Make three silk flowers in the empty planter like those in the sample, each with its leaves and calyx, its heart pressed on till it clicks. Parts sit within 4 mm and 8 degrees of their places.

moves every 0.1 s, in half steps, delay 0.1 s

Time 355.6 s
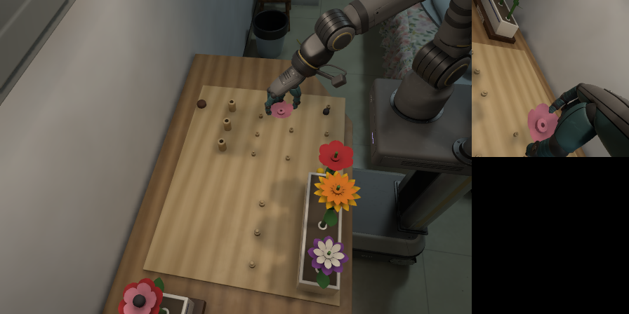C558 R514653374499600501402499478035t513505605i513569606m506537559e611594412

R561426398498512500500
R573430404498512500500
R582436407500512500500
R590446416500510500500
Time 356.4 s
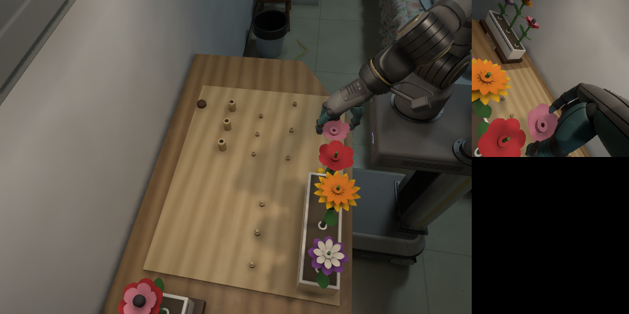C558 R539638347498600500401498488035t513505605i513569606m506537559e617594412

R513528493
R502524500
hold
hold
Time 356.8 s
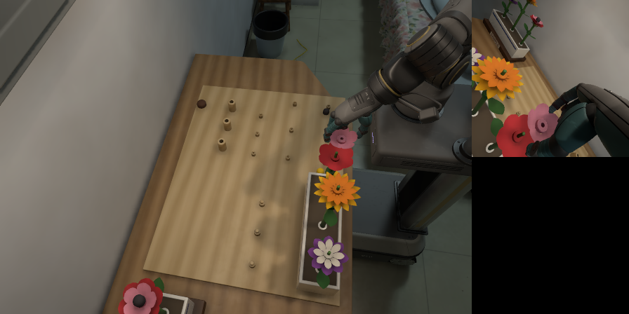C558 R540642346499600500401499488035t513505605i513569606m506537559e617594412

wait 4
R497500505
hold
hold
hold
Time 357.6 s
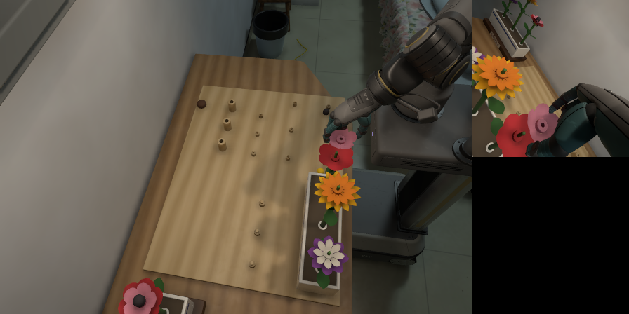C558 R539642347499600500401499488035t513505605i513569606m506537559e617594412

hold
R500510502
R500524502
R500542502
R499550502
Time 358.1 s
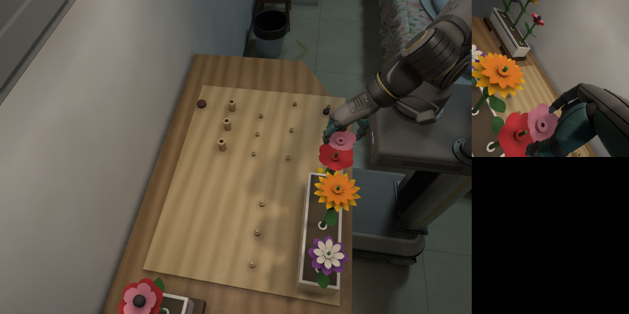C558 R540646347499600500401499488035t513505605i513569606m506537559e617594412

R499546502
R499536502
R500526502
R500522502
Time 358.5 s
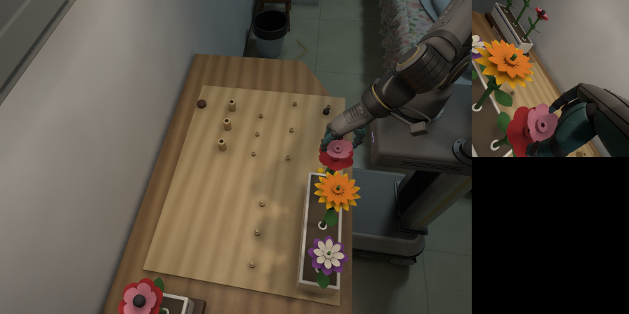C558 R540652347499600500401499488035t513505605i513569606m506537559e616594412

hold
hold
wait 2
R499508502
R499514502t499502500i500498500
